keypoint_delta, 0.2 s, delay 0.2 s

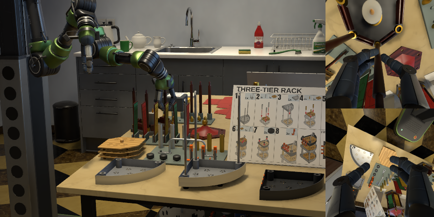R -276 278 1880, 0 100 0, -22 0 98, 45, tips 0 -31 145, 12 31 147, -12 31 147. L 4 522 2269, 5 100 2, 85 -5 53, 2, tips 0 9 143, 12 -10 146, -12 -9 145. Base. Camera 639, -1 22 97, 100 2 0

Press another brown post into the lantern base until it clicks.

R500500500502500495500500504t500500500i500500499m500500499 L500508500497501498504501503t500493497i500507497m500506497 B500500500
